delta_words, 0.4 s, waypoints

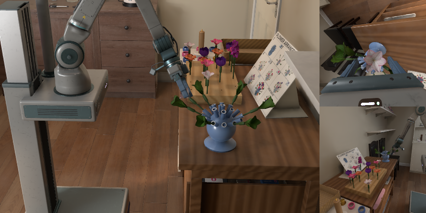R 109 711 1511, 43 77 -47, 22 42 88, 88. Base. Camera 889, 0 45 89, 100 0 0

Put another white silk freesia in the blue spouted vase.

R left 32 up 39 away 37 tipaway 0 B500500500
